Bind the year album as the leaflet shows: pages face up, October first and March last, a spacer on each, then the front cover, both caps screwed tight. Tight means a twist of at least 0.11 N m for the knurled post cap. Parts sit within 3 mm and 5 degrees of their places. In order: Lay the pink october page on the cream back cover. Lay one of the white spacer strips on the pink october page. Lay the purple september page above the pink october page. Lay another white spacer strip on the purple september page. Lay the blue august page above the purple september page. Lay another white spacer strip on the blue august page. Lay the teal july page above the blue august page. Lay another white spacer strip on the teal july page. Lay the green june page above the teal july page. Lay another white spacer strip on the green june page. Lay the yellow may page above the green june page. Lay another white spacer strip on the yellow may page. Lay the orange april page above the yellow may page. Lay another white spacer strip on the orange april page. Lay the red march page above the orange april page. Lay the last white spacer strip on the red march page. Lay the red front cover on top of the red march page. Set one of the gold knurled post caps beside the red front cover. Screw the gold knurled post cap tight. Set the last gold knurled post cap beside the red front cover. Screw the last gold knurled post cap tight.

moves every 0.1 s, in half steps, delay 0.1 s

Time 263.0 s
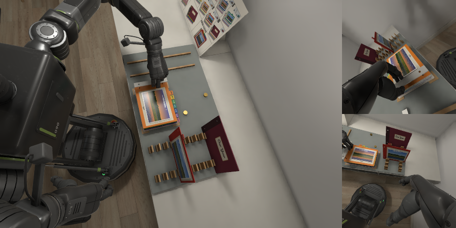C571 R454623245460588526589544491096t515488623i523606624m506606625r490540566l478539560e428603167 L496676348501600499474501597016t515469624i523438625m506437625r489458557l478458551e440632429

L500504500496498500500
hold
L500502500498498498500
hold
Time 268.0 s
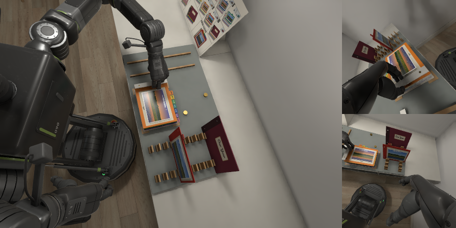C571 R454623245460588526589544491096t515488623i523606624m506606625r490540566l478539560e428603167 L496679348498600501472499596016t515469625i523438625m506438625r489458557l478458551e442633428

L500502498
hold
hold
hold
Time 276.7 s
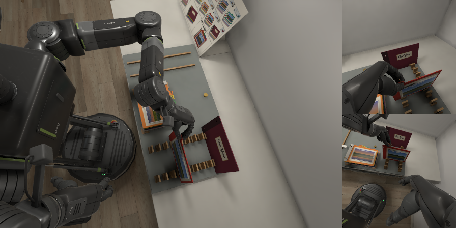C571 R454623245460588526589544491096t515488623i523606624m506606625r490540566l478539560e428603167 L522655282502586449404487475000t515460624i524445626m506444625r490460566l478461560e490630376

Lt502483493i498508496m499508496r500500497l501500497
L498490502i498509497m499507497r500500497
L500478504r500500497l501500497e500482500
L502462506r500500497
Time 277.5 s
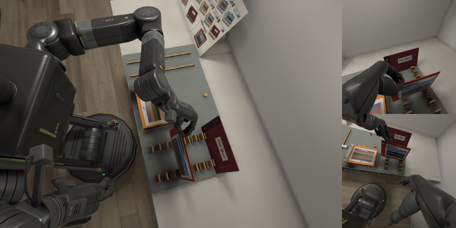C571 R454623245459588526589544491096t515488623i523606624m506606625r490540566l478539560e428603167 L523644284502586449404487475000t515458624i524446625m506446624r490459558l479460553e489623379

L493448570496500508500
L497462572495500514500e476490553
L504476566495502520500t502484494r500499499l500499499e478494547
L512488560491502528500e481502537
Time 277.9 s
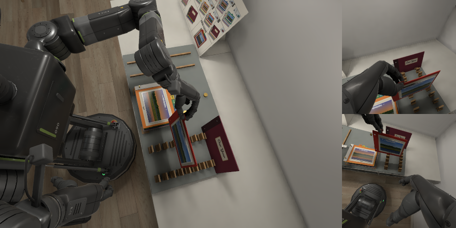C571 R454623245459588526589544491096t515488623i523606624m506606625r490540566l478539560e428603167 L522635298496585447405480475000t515458624i523446625m506446624r490459557l478459552e484621389

L518496553489502534500
L518500551489500536500i498509497r499499499
L516506549489500536500
L514510548487502535500
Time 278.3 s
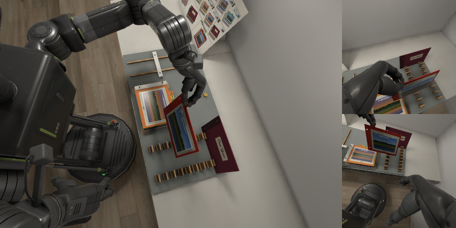C571 R454623245459588526589544491096t515488623i523606624m506606625r490540566l478539560e428603167 L525634308476577441413457478000t515458624i523446625m506446624r490458556l478459551e482624394

L514518548487502537500
L510522548489502536500
L508526544489502536500
L506528544489500534500
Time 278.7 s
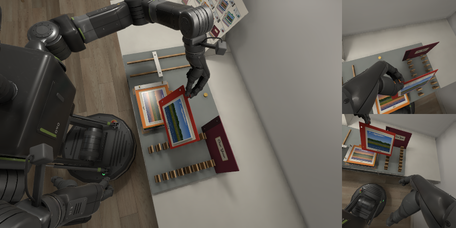C571 R454623245459588526589544491096t515488623i523606624m506606625r490540566l478539560e428603167 L527638318457564436427434484000t515458624i523446625m506446624r490457556l478459551e481628396

L504532544489500534500
L500536542489502534500
L498540540489502536500
L494540540489502536500
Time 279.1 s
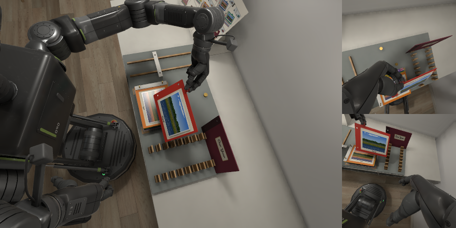C571 R454623245460588526589544491096t515488623i523606624m506606625r490540566l478539560e428603167 L527644326443546432445417490000t515458624i523446625m506446624r490457556l478459551e480633397

L490542540489502536500
L487544539489502536500
L485546537489502536500e494522502
L481550535489502536500e492514506
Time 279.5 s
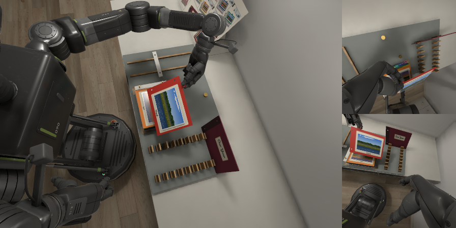C571 R454623245460588526589544491096t515488623i523606624m506606625r490540566l478539560e428603167 L525652334433524430469405497000t515459624i523446625m506446624r490457556l478459551e479638397

L475552535489500534500t501484493i498509496e490518510
L471554533489500534500
L469556531489502534500
L471552527489502532500
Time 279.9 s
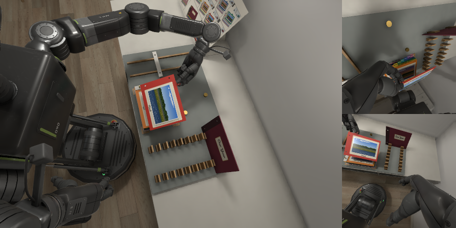C571 R454623245460588526589544491096t515488623i523606624m506606625r490540566l478539560e428603167 L520663341429501429493400505000t515459624i523447625m506446624r490457556l478459551e477644399

L475544523491502528500e494520500
L483530517495500520500e498504502
L488518512496500512500e500496502
L492508506498500506500e500498500
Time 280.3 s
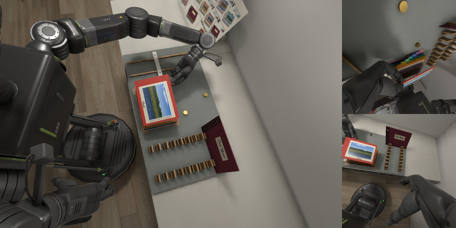C571 R454623245459588526589544491096t515488623i523606624m506606625r490540566l478539560e428603167 L516671345430485430511401510000t515459624i523447625m506447624r490457556l478459551e476646399

Lm500505498
hold
hold
hold
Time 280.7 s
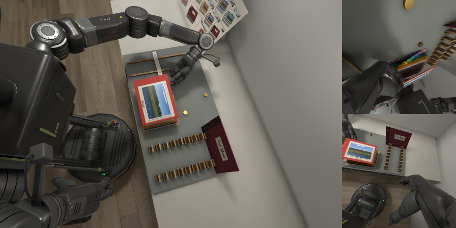C571 R454623245459588526589544491096t515488623i523606624m506606625r490540566l478539560e428603167 L516671346431483430513401511000t515459624i523447625m506446624r490457556l478459551e476646399

hold
L498498496
hold
hold
hold
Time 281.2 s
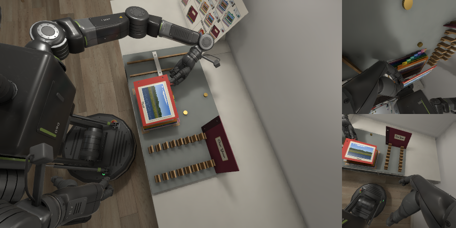C571 R454623245459588526589544491096t515488623i523606624m506606625r490540566l478539560e428603167 L516671345431483430513401511000t515459624i523447625m506446624r490457556l478459551e476646399

L498500500496500500500
L498504500494500500500
L498510500494500500500
L498512498494500500500
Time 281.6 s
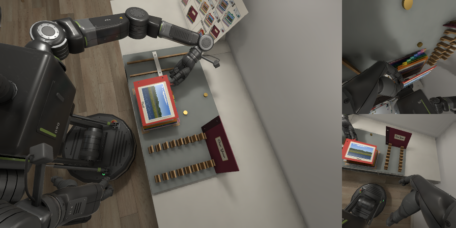C571 R454623245459588526589544491096t515488623i523606624m506606625r490540566l478539560e428603167 L516673345431481431513402513000t515459624i523447625m506446624r490457556l478459551e476647398

L498516498494500500500
L498514500494500500500
L498510500
L498504500
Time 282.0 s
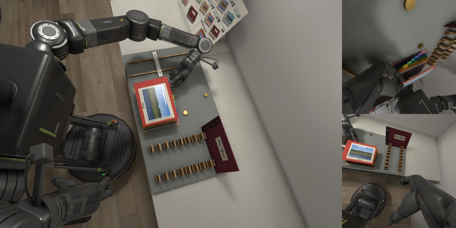C571 R454623245459588526589544491096t515488623i523606624m506606625r490540566l478539560e428603167 L516676345431479431514402517000t515459624i523447625m506446624r490457556l478459551e476649397

L498502500
L498500500
hold
hold
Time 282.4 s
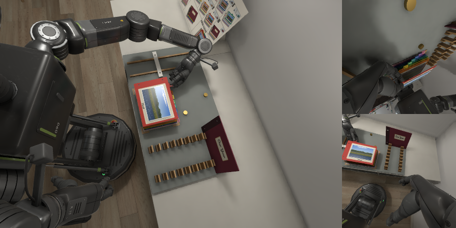C571 R454623245459588526589544491096t515488623i523606624m506606625r490540566l478539560e428603167 L516676345431479431513402517000t515459624i523447625m506446624r490457556l478459551e476650397

hold
L498500500
hold
L500502500500498500500
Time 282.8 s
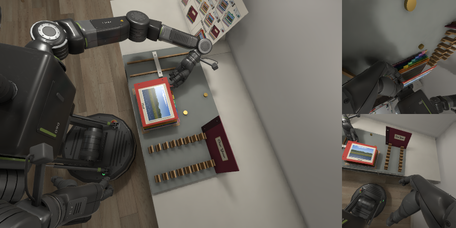C571 R454623245459588526589544491096t515488623i523606624m506606625r490540566l478539560e428603167 L516677345431479431513402517000t515459624i523447625m506446624r490457556l478459551e476650397

L500504500
L498506500
L498508500
L498508500
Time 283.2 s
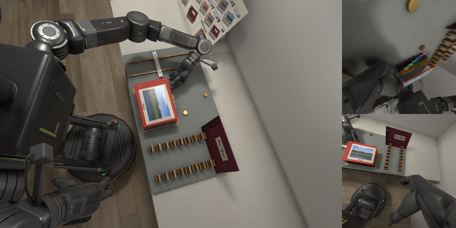C571 R454623245459588526589544491096t515488623i523606624m506606625r490540566l478539560e428603167 L516678345431479431513402517000t515459624i523447625m506446624r490457556l478459551e476650397

L498508500
L498508500
L498506500
L498504500
